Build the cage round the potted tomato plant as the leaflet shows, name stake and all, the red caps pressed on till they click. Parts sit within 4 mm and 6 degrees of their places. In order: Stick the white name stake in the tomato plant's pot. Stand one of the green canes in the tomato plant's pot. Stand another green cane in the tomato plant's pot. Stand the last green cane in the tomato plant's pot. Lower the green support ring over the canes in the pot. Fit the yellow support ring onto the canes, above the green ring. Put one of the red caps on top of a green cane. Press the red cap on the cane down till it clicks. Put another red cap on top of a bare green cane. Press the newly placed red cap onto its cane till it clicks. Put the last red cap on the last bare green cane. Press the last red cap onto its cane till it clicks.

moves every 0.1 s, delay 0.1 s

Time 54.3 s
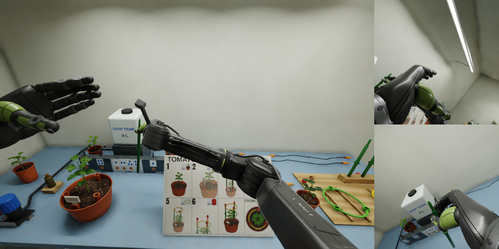C525 R453571388421542545550501587007t515536623i521559625m503558624r490540566l479539560e549574326 L455518310600492498501534406096t515512623i521394624m504394625r487393622l472396602e408603266 E482525

B511532500
B509525500
B506518500
B503510500
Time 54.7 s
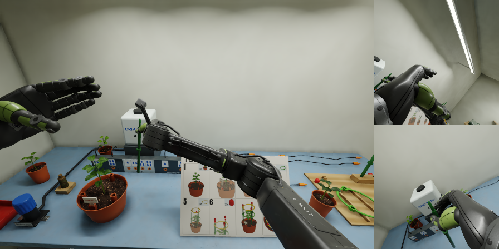C525 R454571388421542545550501587007t515536623i521559625m503558624r490540566l479539560e550574326 L456517310600492498501534406096t515512623i521394624m504394625r487393622l472396602e409603266 E482525

hold
hold
hold
hold
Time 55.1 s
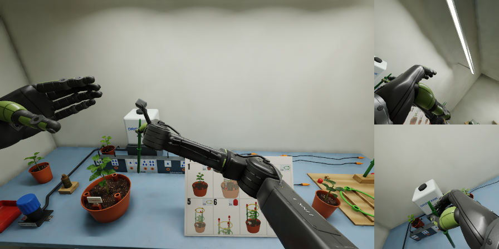C525 R454570388421542545550501587007t515536623i521559625m503558624r490540566l479539560e549574326 L456517310600493498501534406096t515512623i521394624m504394625r487393622l472396602e408603266 E482525

hold
hold
hold
hold
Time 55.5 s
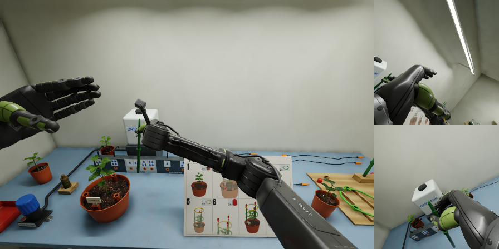C525 R453571388421542545550501587007t515536623i521559625m503558624r490540566l479539560e548574326 L455518310600493498501534406096t515512623i521394624m504394625r487393622l472396602e408603266 E482525

hold
R496498499500499500500
R488497499500497500500
R477495499500494500500
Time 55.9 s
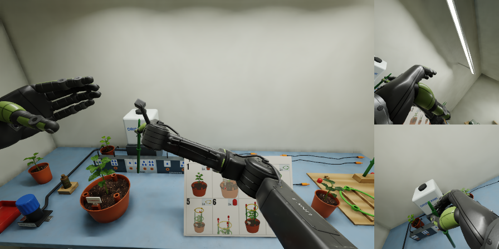C525 R452571388421542544549501587007t515536623i521559625m503558624r490540566l479539560e547574326 L455517310600493498501534406096t515512623i521394624m504394625r487393622l472396602e407603266 E482525

R470494499500492500500
R464493497500491500500e473490498
R461493495500491500500e472489496
R459493494501491501500e468491494
